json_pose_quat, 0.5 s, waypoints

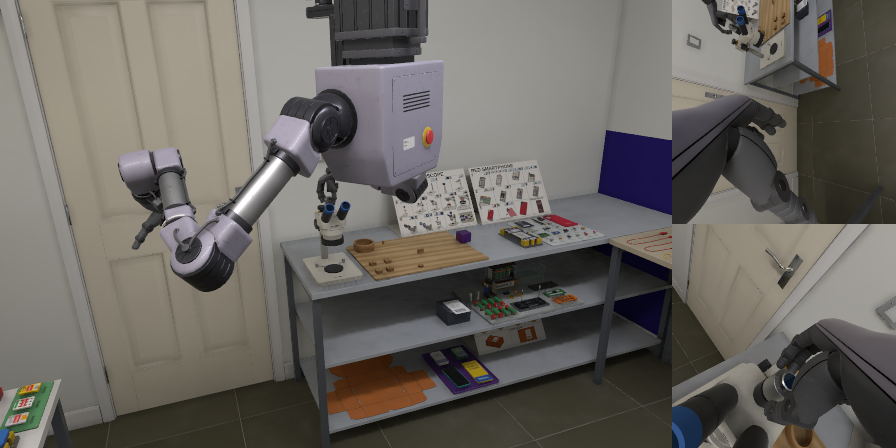R 547 -465 1089, -1 -1 -100, 98 -21 0, 42, tips 15 18 124, 23 75 125, 5 75 126, -11 40 66, -27 38 59. L 450 359 1212, 34 25 -91, -12 97 22, 96, tips 15 12 123, 26 -106 124, 5 -106 125, -16 -106 122, -40 -102 103. Base. Camera -615 1000 1639, 58 -75 -33, -80 -60 -5
{"right": {"position": [0.547, -0.465, 1.089], "rotation": [0.003, 0.777, 0.629, -0.006], "gripper": 0.042, "thumb": [0.015, 0.018, 0.124], "index": [0.023, 0.075, 0.125], "middle": [0.005, 0.075, 0.126], "ring": [-0.011, 0.040, 0.066], "little": [-0.027, 0.038, 0.059]}, "left": {"position": [0.450, 0.359, 1.212], "rotation": [0.180, -0.037, 0.975, 0.122], "gripper": 0.096, "thumb": [0.015, 0.012, 0.123], "index": [0.026, -0.106, 0.124], "middle": [0.005, -0.106, 0.125], "ring": [-0.016, -0.106, 0.122], "little": [-0.040, -0.102, 0.103]}, "base": [0.000, 0.000, 0.000]}

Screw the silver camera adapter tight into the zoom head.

{"right": {"position": [0.546, -0.467, 1.090], "rotation": [-0.001, 0.341, 0.940, -0.003], "ring": [-0.012, 0.041, 0.065]}, "left": {"position": [0.451, 0.359, 1.212], "rotation": [0.181, -0.037, 0.975, 0.123], "index": [0.025, -0.106, 0.124], "ring": [-0.017, -0.106, 0.122], "little": [-0.040, -0.103, 0.103]}}
